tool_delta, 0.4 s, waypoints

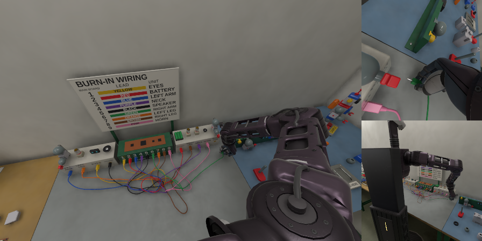R 235 666 395, -40 92 2, 92 40 -4, 6, tips 12 29 105, 21 47 106, 5 49 105, -9 35 47, -18 35 43. Base. Head -28 46. Camera 714, 0 72 69, 100 0 0

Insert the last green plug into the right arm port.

R513490495532491494494t503513496i497491496m500495498r500501500l500500500 B500500500
